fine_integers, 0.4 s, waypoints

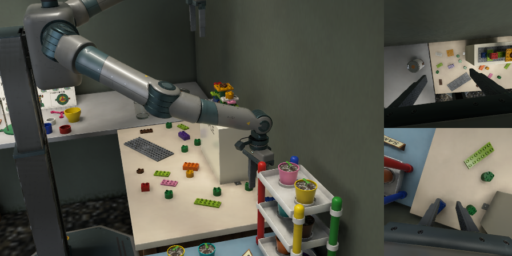R 668 -566 59, -3 0 -100, -16 99 0, 48. L 663 79 502, 0 0 -100, 0 -100 0, 128. Base. Camera 109 -1808 911, 24 88 -41, 96 -28 -5
66796,-56637,5877,2522,-31020,26,4801,66333,7891,50244,-31397,-5,37,12800,0,0,0

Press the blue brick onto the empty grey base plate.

67772,-57457,6438,12121,-28346,380,4801,66312,7877,50252,-31396,-3,50,12800,10,-8,-3
